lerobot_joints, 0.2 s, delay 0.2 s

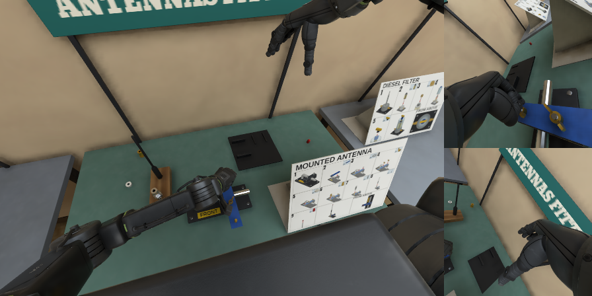R joints 141 71 -110 120 -77 72 -154, 439 -243 519, 0 1 -100, 91 42 0, 81, tips 13 -10 103, 18 89 104, 3 90 105, -11 90 102, -24 88 86. L joints 32 19 -79 110 8 -59 39, 363 -108 111, 10 -12 -99, -65 75 -16, 0, tips 18 -37 67, 15 -39 104, 5 -37 63, -8 -34 55, -19 -33 50. Torso joints 910. Base. Head -14 55. Camera 123 -20 710, 56 -14 -82, -24 -97 0
{"right_j1.pos": 140.8, "right_j2.pos": 70.6, "right_j3.pos": -110.4, "right_j4.pos": 119.9, "right_j5.pos": -77.2, "right_j6.pos": 72.1, "right_j7.pos": -154.4, "right_grip.pos": 100, "right_thumb_x.pos": 12.6, "right_thumb_y.pos": -10.4, "right_thumb_z.pos": 103.3, "right_index_x.pos": 17.8, "right_index_y.pos": 89.0, "right_index_z.pos": 104.3, "right_middle_x.pos": 3.3, "right_middle_y.pos": 89.6, "right_middle_z.pos": 105.3, "right_ring_x.pos": -10.5, "right_ring_y.pos": 89.9, "right_ring_z.pos": 102.2, "right_little_x.pos": -23.7, "right_little_y.pos": 87.9, "right_little_z.pos": 85.8, "left_j1.pos": 31.9, "left_j2.pos": 18.7, "left_j3.pos": -78.9, "left_j4.pos": 110.2, "left_j5.pos": 7.9, "left_j6.pos": -59.1, "left_j7.pos": 38.9, "left_grip.pos": 0, "left_thumb_x.pos": 18.0, "left_thumb_y.pos": -37.2, "left_thumb_z.pos": 67.3, "left_index_x.pos": 14.6, "left_index_y.pos": -39.1, "left_index_z.pos": 104.2, "left_middle_x.pos": 4.9, "left_middle_y.pos": -36.8, "left_middle_z.pos": 62.7, "left_ring_x.pos": -8.3, "left_ring_y.pos": -33.7, "left_ring_z.pos": 55.4, "left_little_x.pos": -18.9, "left_little_y.pos": -32.8, "left_little_z.pos": 50.2, "t1.pos": 910.3, "forward.pos": 0.0, "left.pos": 0.0, "turn_left.pos": 0.0, "pan.pos": -13.9, "tilt.pos": 54.9}

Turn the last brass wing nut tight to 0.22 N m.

{"right_j1.pos": 140.8, "right_j2.pos": 70.6, "right_j3.pos": -110.4, "right_j4.pos": 119.9, "right_j5.pos": -77.2, "right_j6.pos": 72.1, "right_j7.pos": -154.4, "right_grip.pos": 100, "right_thumb_x.pos": 12.5, "right_thumb_y.pos": -10.3, "right_thumb_z.pos": 103.3, "right_index_x.pos": 17.8, "right_index_y.pos": 89.0, "right_index_z.pos": 104.3, "right_middle_x.pos": 3.3, "right_middle_y.pos": 89.6, "right_middle_z.pos": 105.3, "right_ring_x.pos": -10.6, "right_ring_y.pos": 89.9, "right_ring_z.pos": 102.2, "right_little_x.pos": -23.7, "right_little_y.pos": 87.8, "right_little_z.pos": 85.8, "left_j1.pos": 30.6, "left_j2.pos": 19.0, "left_j3.pos": -79.2, "left_j4.pos": 108.9, "left_j5.pos": 6.4, "left_j6.pos": -57.1, "left_j7.pos": 39.1, "left_grip.pos": 0, "left_thumb_x.pos": 17.5, "left_thumb_y.pos": -36.8, "left_thumb_z.pos": 67.0, "left_index_x.pos": 14.1, "left_index_y.pos": -40.1, "left_index_z.pos": 105.0, "left_middle_x.pos": 4.9, "left_middle_y.pos": -36.8, "left_middle_z.pos": 62.6, "left_ring_x.pos": -8.3, "left_ring_y.pos": -33.7, "left_ring_z.pos": 55.3, "left_little_x.pos": -18.0, "left_little_y.pos": -32.0, "left_little_z.pos": 50.5, "t1.pos": 910.3, "forward.pos": 0.2, "left.pos": 0.2, "turn_left.pos": 0.0, "pan.pos": -13.9, "tilt.pos": 54.9}
